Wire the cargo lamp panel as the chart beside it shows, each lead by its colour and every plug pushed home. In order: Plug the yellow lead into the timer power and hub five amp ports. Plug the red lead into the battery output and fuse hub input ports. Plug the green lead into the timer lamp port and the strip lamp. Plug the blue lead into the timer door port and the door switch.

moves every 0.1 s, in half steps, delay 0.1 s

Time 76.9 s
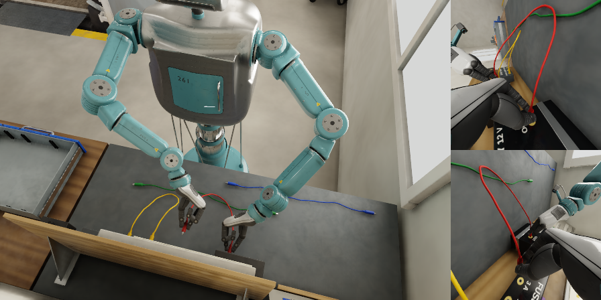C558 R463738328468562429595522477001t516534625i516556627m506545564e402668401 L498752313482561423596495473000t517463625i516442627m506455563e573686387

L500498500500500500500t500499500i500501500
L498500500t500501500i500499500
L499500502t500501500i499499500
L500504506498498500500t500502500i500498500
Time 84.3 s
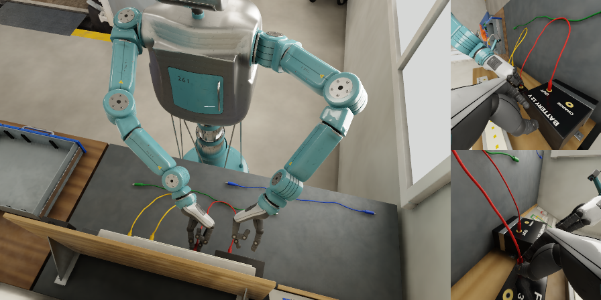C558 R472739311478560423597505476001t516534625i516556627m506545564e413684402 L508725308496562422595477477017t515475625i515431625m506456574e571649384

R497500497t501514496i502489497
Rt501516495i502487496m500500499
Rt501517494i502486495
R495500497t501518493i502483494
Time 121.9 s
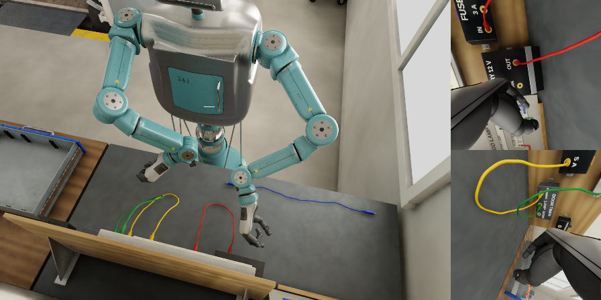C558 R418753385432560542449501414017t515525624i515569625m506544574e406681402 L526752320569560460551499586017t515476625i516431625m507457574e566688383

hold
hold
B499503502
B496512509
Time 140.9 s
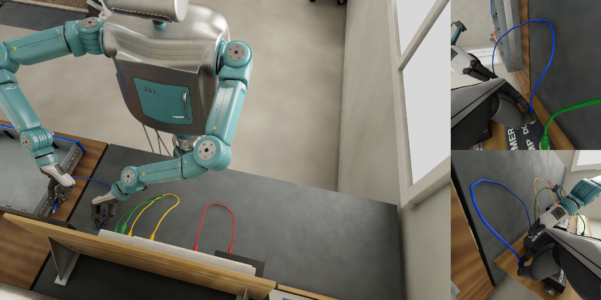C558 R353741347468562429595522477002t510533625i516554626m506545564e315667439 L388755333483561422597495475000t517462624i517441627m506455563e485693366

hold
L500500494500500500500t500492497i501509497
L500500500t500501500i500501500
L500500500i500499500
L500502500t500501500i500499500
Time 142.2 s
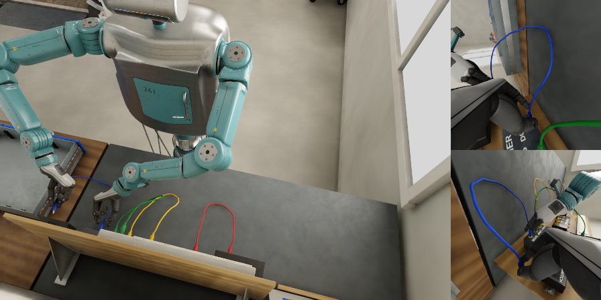C558 R353741347468562429595522477002t510533625i516554626m506545564e315667439 L388757337483560422597495476013t515472624i516433626m506457570e485696367

hold
Lt500495500i500506500m500500503
L502498500
Lt500495500i500507500
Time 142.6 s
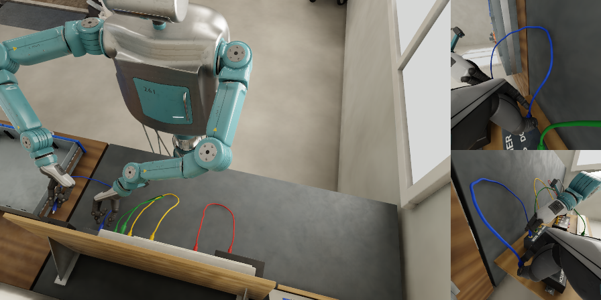C558 R353741347468562429595522477002t510533625i516554626m506545564e315667439 L388757337483560422597495476008t515469624i516437626m506457574e485696367

Lt500496500i501507500
Lt500496500i501507500
Lt500496500i501507500
Lt499495500i500507499
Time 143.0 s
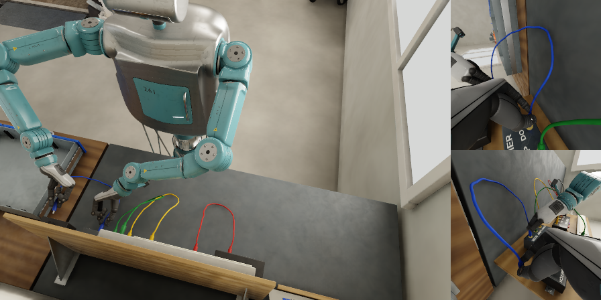C558 R353741347468562429595522477002t510533625i516554626m506545564e315667439 L388757337483560422597495476000t516465625i516444626m506457574e485696367

Lt500495500i500503499
Lt500496499i501506498m500500499
Lt501491497i502512496m500500497
Lt501491497
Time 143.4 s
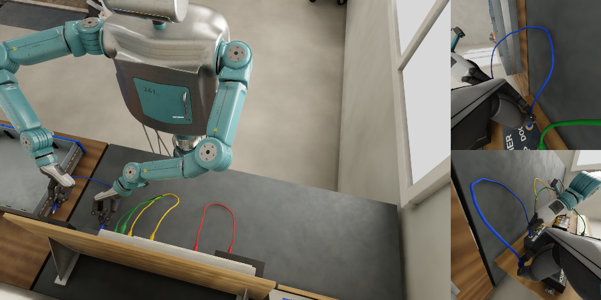C558 R353741347468562429595522477002t510533625i516554626m506545564e315667439 L388757337483560422597495476000t515464625i516446626m506457573e485696367

Lm500500497
Lm500500497
Lm500500497
hold
Lm500500497
hold
Lm500500497
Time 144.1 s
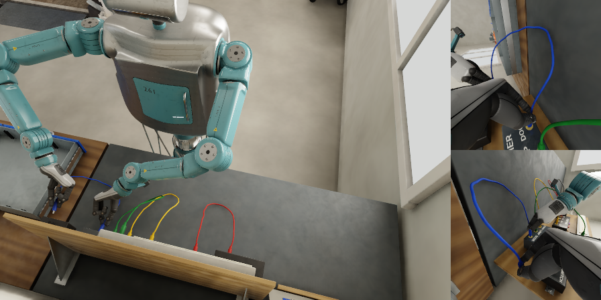C558 R353741347468562429595522477002t510533625i516554626m506545564e315667439 L388757337483560422597495476000t515464625i516447626m506456566e485696367

L501498498
Lm500500497
hold
hold
L498498499m500499499
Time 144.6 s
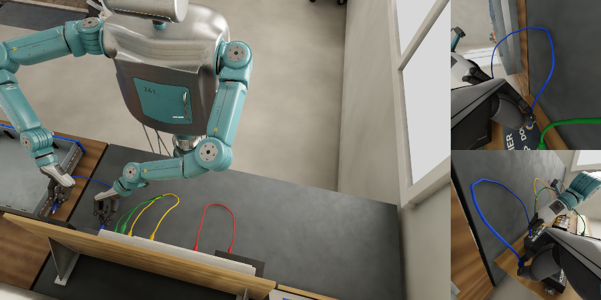C558 R353741347468562429595522477002t510533625i516554626m506545564e315667439 L388757337483560422597495476000t516464625i516447626m506456563e486696367

L497496497
L496494493
L497496488
L500498484
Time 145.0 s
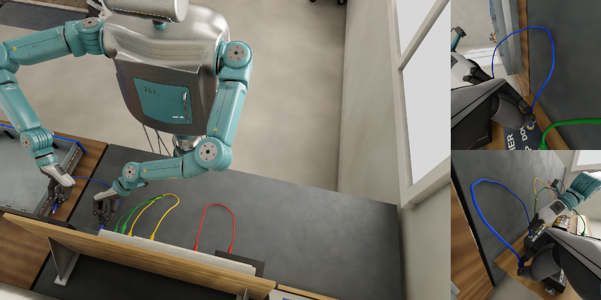C558 R353741347468562429595522477002t510533625i516554626m506545564e315667439 L388756337483560422597495476000t516464625i516447626m506455563e485695367

L501498479
L504498474e495486495
L503498472e495486495
L503498472498498499500e497492497
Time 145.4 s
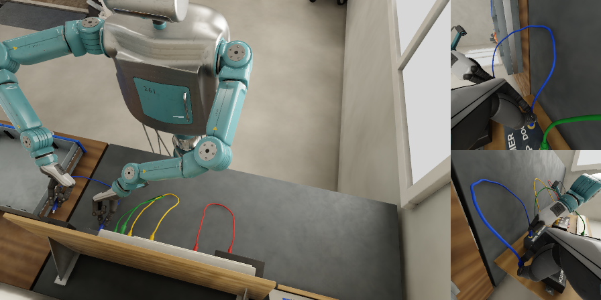C558 R353741348468562429595522477002t510533625i516554626m506545564e315667439 L388756336483561422597496475000t518464625i516447626m506455563e485693366

hold
L503500479
L502500483
hold
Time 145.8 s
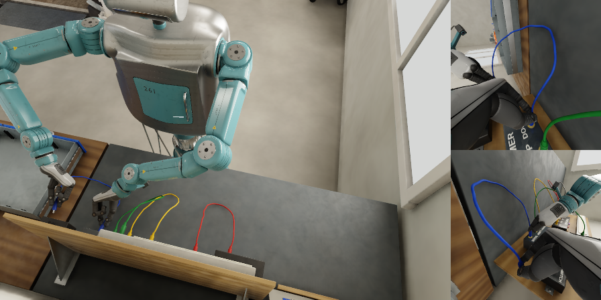C558 R353741348468562429595522477002t510533625i516554626m506545564e315667439 L388756336483561422597495475000t518464625i517447626m506455563e484693366

L502500483
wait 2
L500498484
L498498482
L498498476
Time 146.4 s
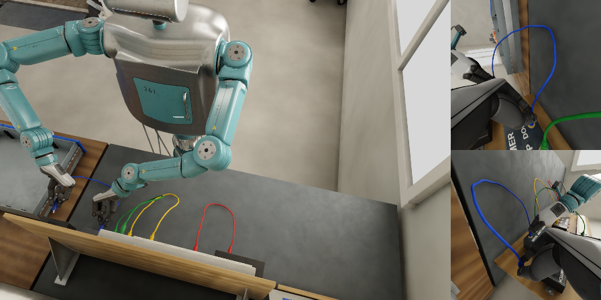C558 R353741347468562429595522477002t510533625i516554626m506545564e315667439 L388755336483561422597495475000t518464625i517447626m506455563e484693366

L499496471
L501496471
hold
L502500485
L504502491
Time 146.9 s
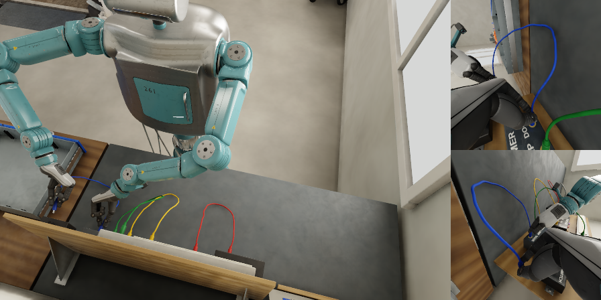C558 R353741348468562429595522477002t510533625i516554626m506545564e315667439 L387755335483561422597495475000t518465625i517448626m506455563e484693366

L502502491
hold
hold
L501500496t498492497i501508497m500500501
L500500500t498499499i500498500m500501505
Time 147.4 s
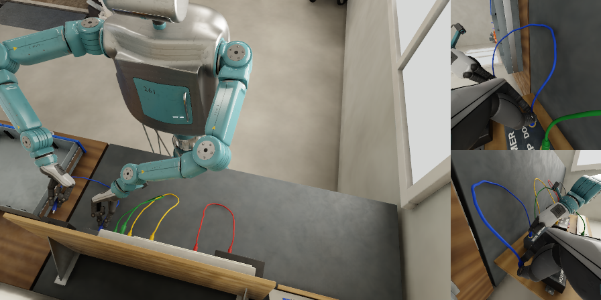C558 R353741347468562429595522477002t510533625i516554626m506545564e315667439 L387755335483560422597495476000t518465625i516448626m506455563e484693366

Lt497508499i499487500m500500506
L500496502t498510500i499484500m500501509
R509494502500500498500 L503484514t498510500i499485499
R521486501497500495500 L508466525t499505500i499493499m500500505
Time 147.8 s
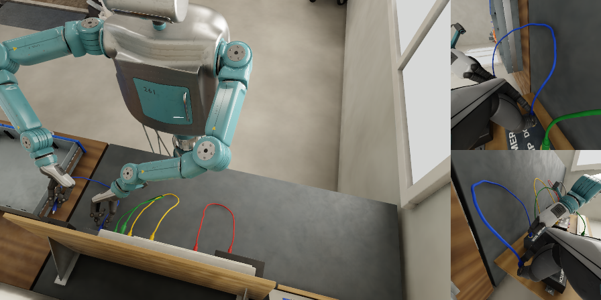C558 R353741347468562429595522477002t510533625i516554626m506545564e315667439 L388754335484560422597495476011t515472625i516435626m506457571e485693366

R530480503496500491500 L517446520501500496500t500502500
R533476502493500489500 L529430507500500494500
R538472503493500489500 L539418490499500490500i500501500e531418474
R544470501493500489500 L544410479501500487500e531402476
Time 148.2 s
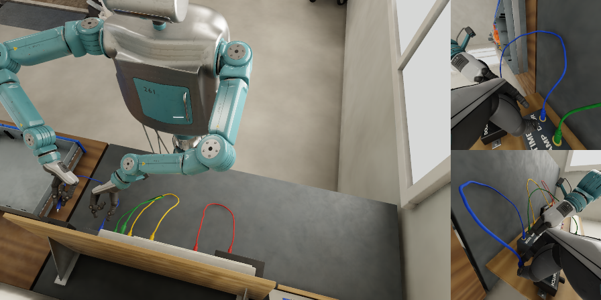C558 R360737348472562427596515476002t510533625i516554626m506545564e314670441 L392742338486561422597492476017t515475625i515430625m506456574e490681361

R546468501493498487500 L547408474501498487500e529398482
R543472499493498489500 L547412474501498487500e535404491
R535474491496500493500 L542418477501500487500
R529478484497500495500 L534430481501500489500
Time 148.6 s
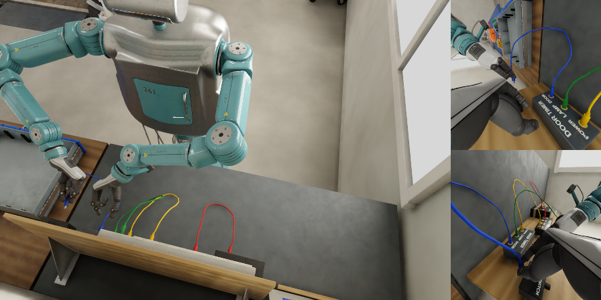C558 R369730347477560424597507476002t510533625i516554626m506545564e315672440 L402723333491562422596483476017t515475625i515431625m506456574e497661359

R520484481 L529446484502498491500
R512488483 L521458486500498494500
R507492488 L511476493
hold
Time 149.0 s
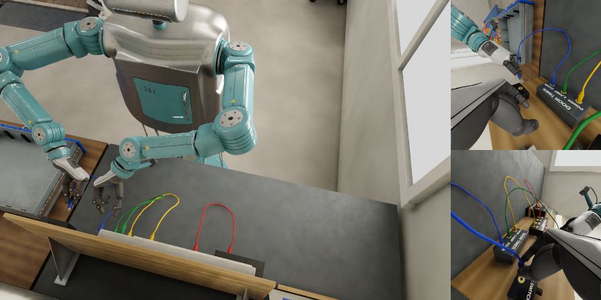C558 R373727344478560423597505476002t510533625i516554626m506545564e316671436 L408713330495562422595478477017t515475625i515431625m506456574e501652360

hold
hold
R498502482498510500500
R497504464496518501500
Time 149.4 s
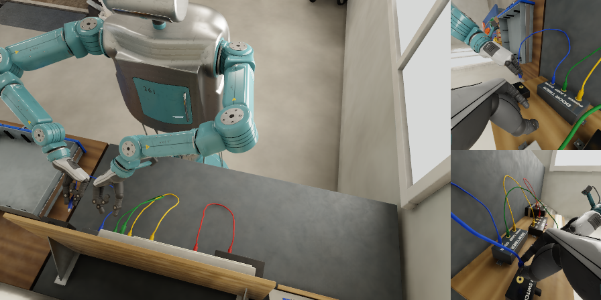C558 R373727342476560423596505474002t510533625i516554626m506545564e316673436 L408712330496562422595478477017t515475625i515431625m506456574e501652360

R498504459496520501500
R498502468496516501500
R497502478
R496500484498504500500
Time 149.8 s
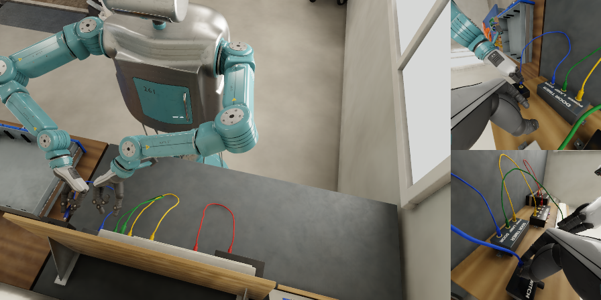C558 R372728335467558425593505463002t510533625i516554626m506545564e319677431 L408712330496562422595478477017t515475625i515431625m506456574e500652360

R497500488
R498500490
hold
R497500497t503513497
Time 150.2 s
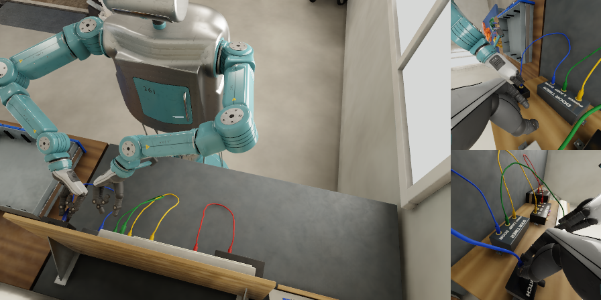C558 R372728334467557425593505462002t510533625i516554626m506545564e320677430 L408712330496562422595478477017t515475625i515431625m506456574e501652360

Rt503515496i502489497
Rt503517495i502488496m500500499
Rt503518494i502487495
R499500496t503520494i502485494
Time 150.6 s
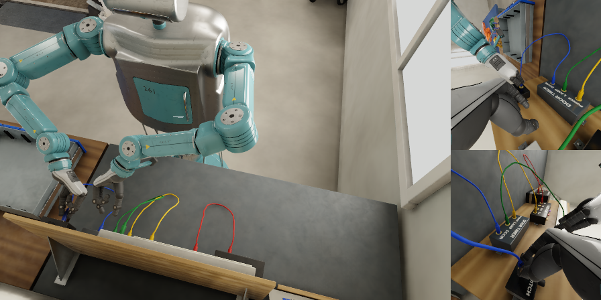C558 R371728334467557425593505462001t509534625i517554626m507545563e320677430 L408712330496562422595478477017t515475625i515431625m506456574e500652360

R500498494t503518494i502483493
R499498490
R499498488
Ri503484494
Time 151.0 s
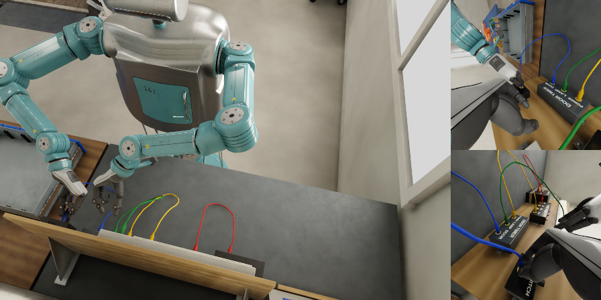C558 R372727333467557425592505462000t508534624i516553626m507545563e320677429 L408712330496562422595478477017t515475625i515431625m506456574e501652360

hold
hold
hold
hold
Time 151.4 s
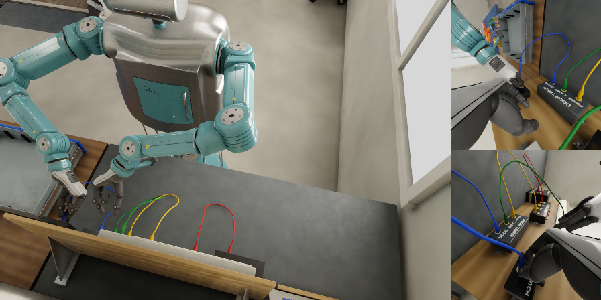C558 R372727333466557425592505462000t508534624i517553626m507545563e320677429 L408712330496562422595478477017t515475625i515431625m506456574e500652360

R498502492
R498504492
R498504490
hold
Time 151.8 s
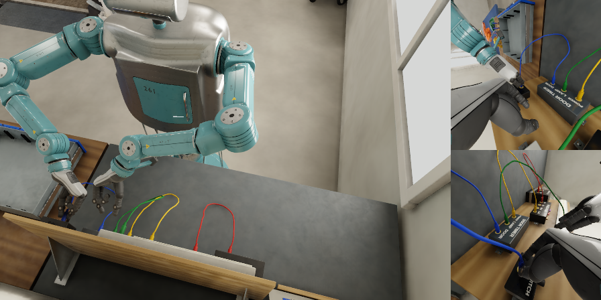C558 R371727332466557425592505462000t508534624i517553626m507545563e320677429 L408712330496562422595478477017t515475625i515431625m506456574e501652360

R498502490
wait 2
R499500494t502510498i501493498
R500500498t500501500i500501500
R500500498t500499500
R500502500t500499500i499502500
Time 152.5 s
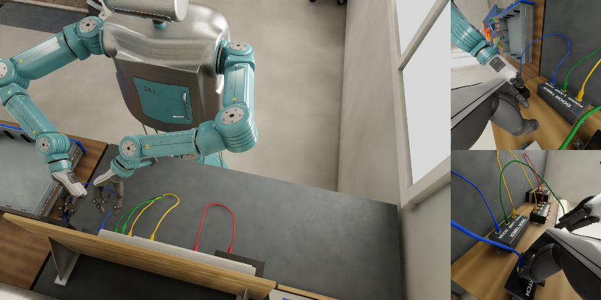C558 R372727332467557425592505462002t508532625i517553626m507545563e320677429 L408712330496562422595478477017t515475625i515431625m506456574e501652360

R500502506502492500500t500499499i499503500
R498506517504484499500t501499499i500505500
R499506521504480499500t504494499i498517500m500499504
R501506522504482499500t507492500i498520498m500498507
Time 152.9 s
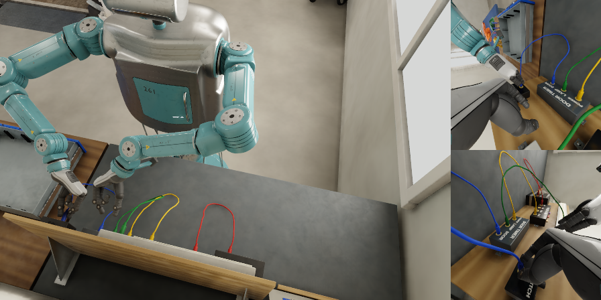C558 R372728334472559424595505469005t507529624i517553626m507545563e319674431 L408712330496562422595478477017t515475625i515431625m506456574e501652360

R501504514504488499500t506495500i498513497m500498507
Rt504500500i499503499m500498504
Rt502504500i500498501m500500502
Rm500500502
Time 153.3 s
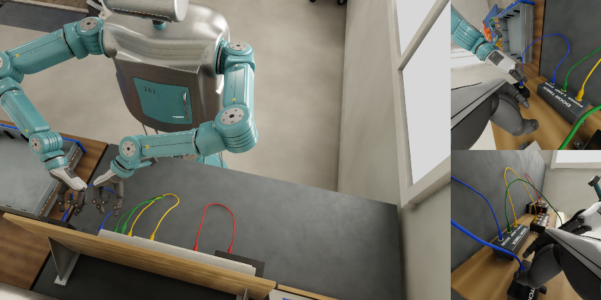C558 R372729337478560423597505476017t514524624i515569625m507542571e318672431 L408712330496562422595478477017t515475625i515431625m506456574e501652360

hold
R498498500t501504500i500496500m500501503
R498496499i500495500
Rt500503500i500495500
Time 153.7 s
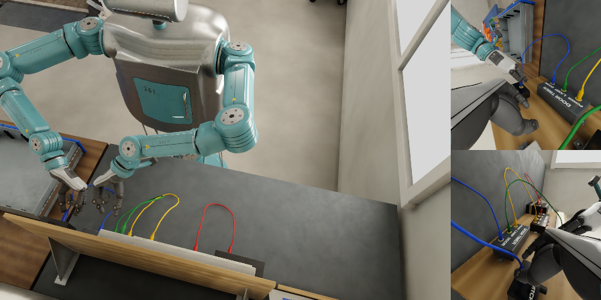C558 R372729337478560423597505476011t515528624i515565625m507543573e318671431 L408712330496562422595478477017t515475625i515431625m506456574e500652360

R500498500t500503500i500495500
Rt500503500i501495500
Rt500503500i501495500
Rt500503500i501495500
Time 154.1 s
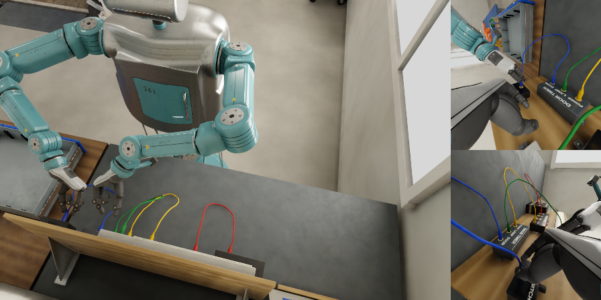C558 R372728337478560423597505476005t515532624i516559626m507543574e318671431 L408712330496562422595478477017t515475625i515431625m506456574e500652360

Rt499504500i500495500
Ri500495500
Rt500504500i501495499
Rt501502499
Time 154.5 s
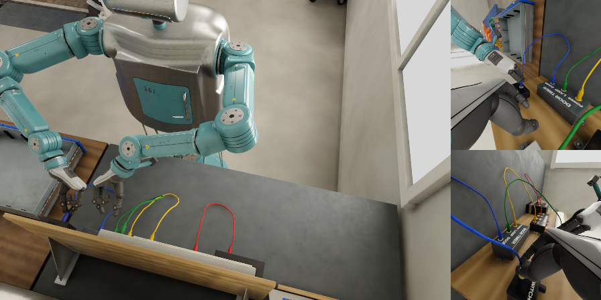C558 R372728337478560423597505476000t515534624i516554626m507543574e318671431 L408712330496562422595478477017t515475625i515431625m506456574e500652360

Rt501506498i501493497m500500497
hold
Rt500507498i501493497m500500497
Ri501493498m500500497
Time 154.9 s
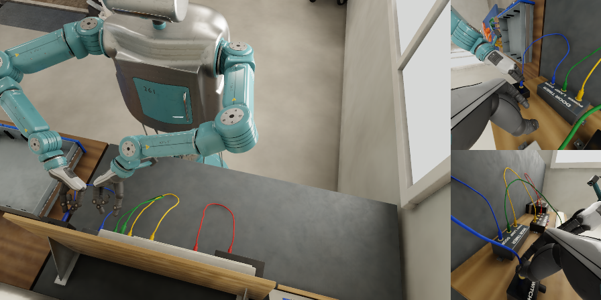C558 R372728337478560423597505476000t515535624i516553625m507543571e318671431 L408712330496562422595478477017t515475625i515431625m506456574e500652360

Rm500500497
R501498498t501507498i501492498m500500497
R503496495m500500497
R500496492t501508498m500500497
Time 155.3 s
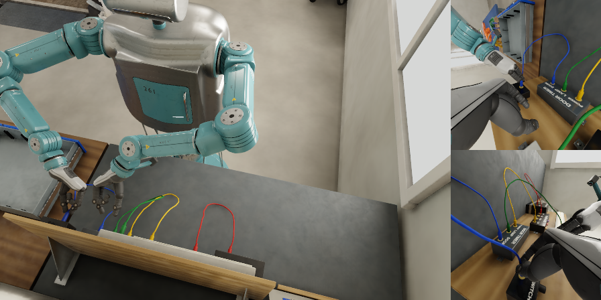C558 R372728337478560423597505476000t516535624i516552626m507543567e318671431 L408712330496562422595478477017t515475625i515431625m506456574e501652360

R497496488
R494498485i501492497m500500497
R491498482
R488498478
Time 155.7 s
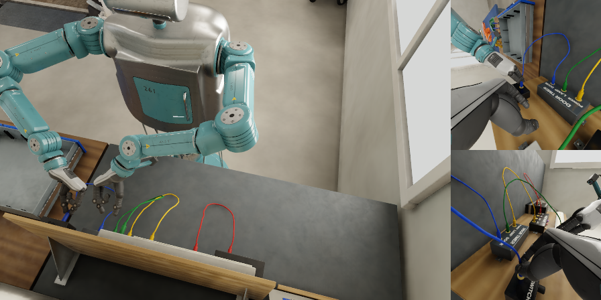C558 R372728336478561424597505476000t517535624i517552626m507543564e319670430 L408712331496562422595478477017t515475625i515431625m506456574e501652360

R488496476t499509498m500501499
hold
L499502496
R490500486
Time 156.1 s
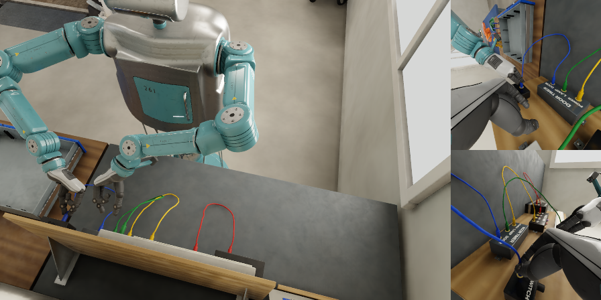C558 R372727335479561423597505477000t517535625i517552625m507544563e319669429 L408712331495562422595478477017t515475625i515431625m506456574e501652360

R493502489
R493502489
hold
hold
R497500495t499507498i501494498 Lt500505500i500495501
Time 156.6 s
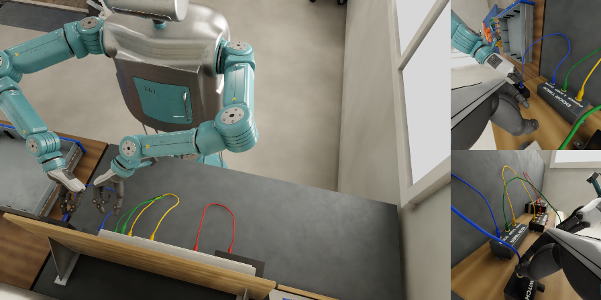C558 R372727335478561423597505476000t517535625i517552625m507544563e319669429 L408712330496562422595478477017t515475625i515431625m506456574e500652360

R500500498t498498499i499505500m500500502
Rt498488500i499518500m500499506 Li500496500
R500498500t499485500i499521500m500499510 L502500501
R505486511t499487500i499518500 L509496510
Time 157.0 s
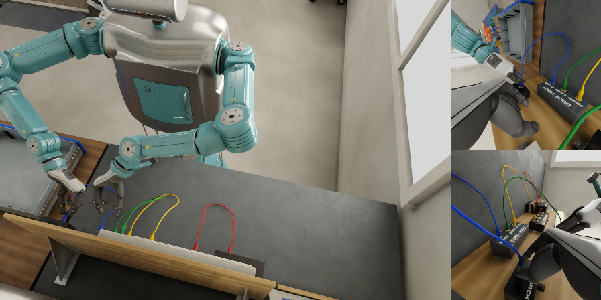C558 R372727335478560423597505476015t515525625i516566626m507543569e319670430 L408712330496562422595478477024t515480625i515426625m506456574e501652360

R504472526i500508500 L516492523
R498466542t500498500i500502500m499500502 L521490534
R491466556 L525488541
R481470571 L530486546e526480506
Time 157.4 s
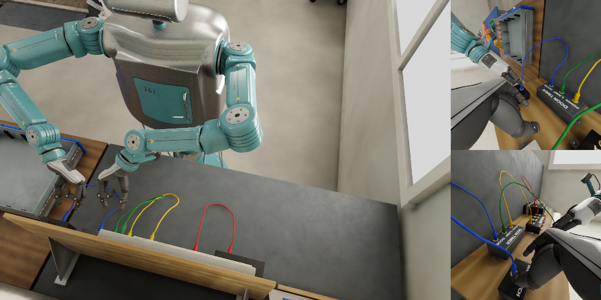C558 R372721343478560423597505476025t515519624i515574626m506543574e315667437 L412710336495562422595478477024t515480625i515426625m506456574e505651360

R471476580 L534484551e524478506
R467482583 L536484551501500498500e526484506
R469480580 L533484547e522490505
R471484571 L530488544e522488505
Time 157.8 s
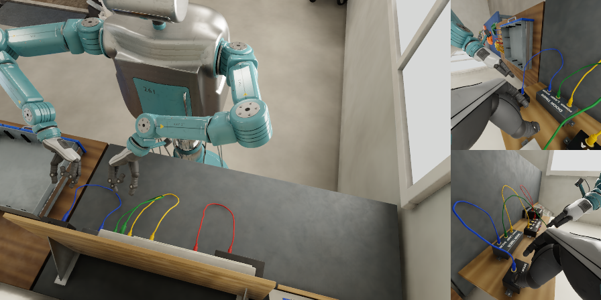C558 R365716360478560423597505476025t515519624i515574626m506543574e311664456 L420707347496563422595477477024t515480625i515426625m506456574e510648361

R474486560 L524488537
R481490548 L520492530
R486490534 L516492521
R493496520 L509498512
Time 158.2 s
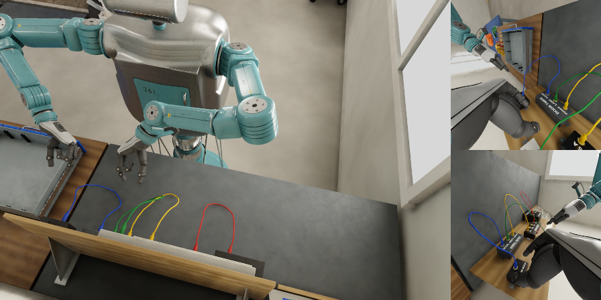C558 R361713371478560423597505476025t515519624i515574626m506543574e311666471 L424705354496563422595477476024t515480625i515426625m506456574e513646362

hold
L500500500
hold
hold
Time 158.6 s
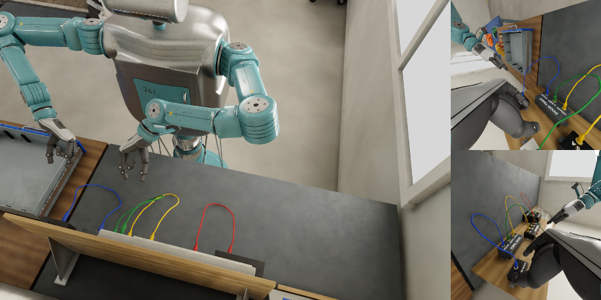C558 R361713372478560423597505476025t515519624i515574626m506543574e311667472 L424705354496563422595477477024t515480625i515426625m506456574e513646362

hold
hold
hold
hold
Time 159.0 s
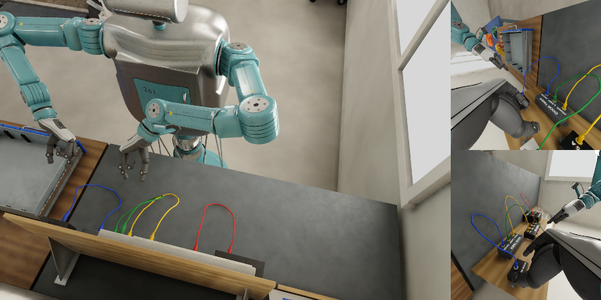C558 R361713372478560423597505476025t515519624i515574626m506543574e311667472 L424705354496563422595477477024t515480625i515426625m506456574e513646362

hold
hold
hold
hold
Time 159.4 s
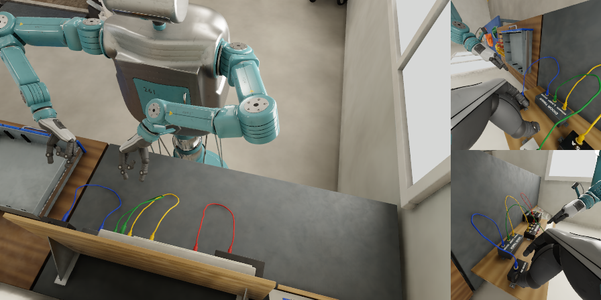C558 R361713372478560423597505476025t515519624i515574626m506543574e311667472 L424705354496563422595477477024t515480625i515426625m506456574e513646362

done
